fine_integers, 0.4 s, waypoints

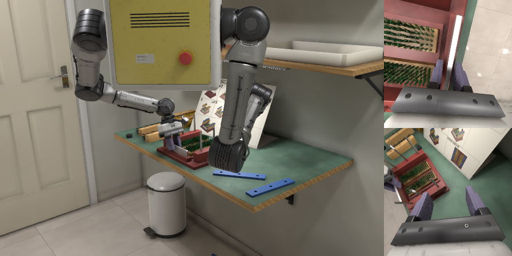R 398 -228 205, 72 27 -64, 35 -94 0, 70. L 412 72 55, -25 -26 -93, -71 71 0, 24. Base. Camera -1093 -216 638, 94 13 -31, 13 -99 -3
39759,-22762,20541,-26762,-4784,-12507,7038,41231,7188,5518,10678,-25827,2030,2364,0,0,0

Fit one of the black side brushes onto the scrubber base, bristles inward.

39757,-22765,20549,-26761,-4783,-12508,7038,41274,7476,8670,10965,-25578,2150,6364,-14,-12,-1
